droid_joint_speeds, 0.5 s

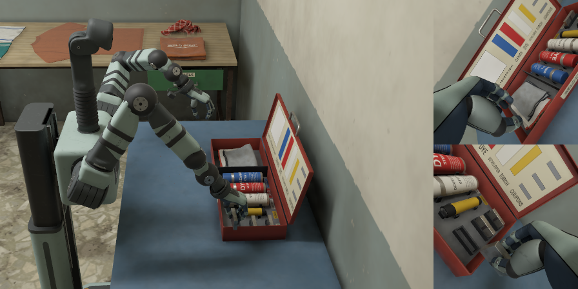R joints 153 -12 -3 121 -13 5 3, 503 -153 110, -1 1 -100, 99 12 -1, 7, tips 12 27 104, 17 47 105, 3 47 105, -11 47 101. L joints 161 74 55 129 74 -6 -44, 426 299 224, 9 -2 -100, -98 17 -9, 23, tips 13 -21 104, 18 -57 105, 3 -57 105, -11 -57 103. Torso joints 660. Base. Camera 316 -1406 1132, 8 85 -52, 100 -8 3

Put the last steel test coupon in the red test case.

[-0.11, 0.05, 0.45, -0.18, 0.54, -0.08, 0.28, 1.00, 0.000, 0.000, 0.000, 0.000, 0.000, 0.000, 0.000, 0.000, 0.000, 0.000, 0.000, 0.000, 0.00, 0.00, 0.00, 0.00, 0.00, 0.00, 0.00, 0.72, 0.000, 0.000, 0.000, 0.000, 0.000, 0.000, 0.000, 0.000, 0.000, 0.000, 0.000, 0.000, 0.000, 0.000, 0.000, 0.000]
